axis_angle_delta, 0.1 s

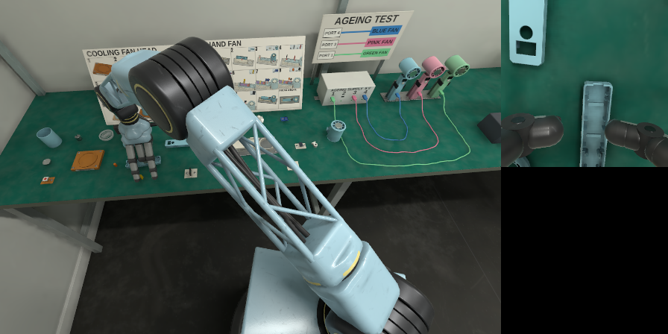R 494 703 48, 0 -1 -100, -94 -34 1, 36, tips 0 -31 158, 30 125 156, 0 28 160, -30 125 156. Camera 9 217 797, 54 10 -83, 18 -98 0

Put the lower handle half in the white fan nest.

position: -0.4 0.3 -0.1; thumb: 0.0 0.1 0.0; index: 0.0 0.0 0.0; middle: 0.0 0.0 0.0; ring: 0.0 0.0 0.0
